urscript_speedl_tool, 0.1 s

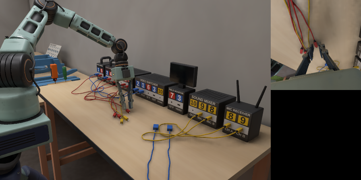R -38 379 970, 14 95 -28, 89 0 45, 22. Base. Camera 415, 0 30 95, 100 0 0

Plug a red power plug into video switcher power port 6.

speedl(in_tool([0.008, 0.004, 0.032, -0.02, 0.07, 0.02]), a=5)
rq_move(255)
set_base([0.000, 0.000, 0.00])
